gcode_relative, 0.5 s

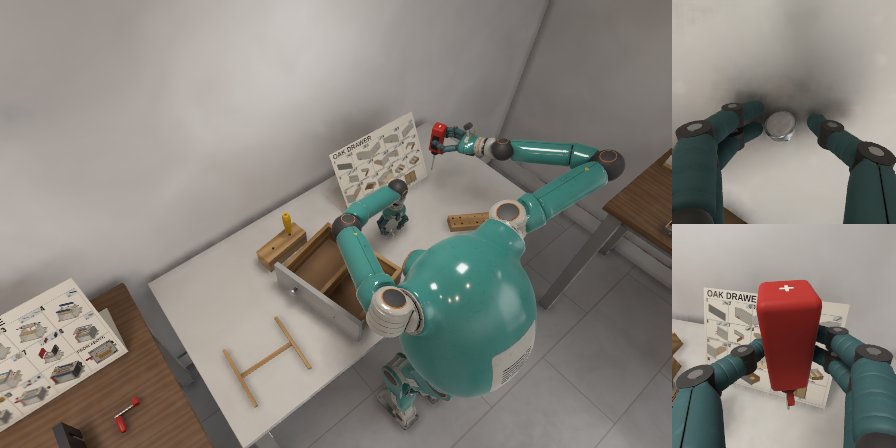R 468 -376 334, 92 26 -30, 28 -96 3, 35, tips 0 -23 143, 12 29 147, -12 29 147. L 427 -146 22, 0 0 -100, -36 -93 0, 42, tips 0 31 146, 12 -27 147, -12 -28 147. Base. Camera -252 625 1403, 48 -35 -80, -61 -79 -2

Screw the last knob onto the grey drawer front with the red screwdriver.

T1 G91 G1 X0.0 Y0.0 Z0.0 A0.0 B0.0 C0.0 S19.7
T1 M100 (thumb) 0.0 0.9 -1.0
T2 G91 G1 X0.5 Y3.2 Z-0.8 A0.0 B0.0 C4.1 S38.0
T2 M100 (thumb) 0.0 -3.1 1.0
T2 M100 (index) 0.0 1.1 -0.4
T2 M100 (middle) 0.0 2.1 -0.4
